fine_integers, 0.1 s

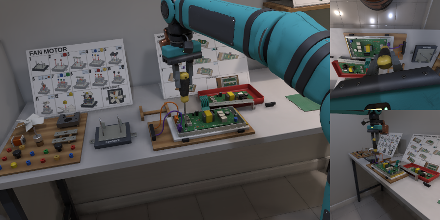R 562 276 221, -2 -1 -100, -46 89 0, 31. Camera -210 266 566, 86 9 -50, 5 -100 -8
56249,27642,22148,7296,-30290,137,3092

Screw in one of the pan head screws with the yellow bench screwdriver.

56125,27712,22214,15962,-26784,257,12
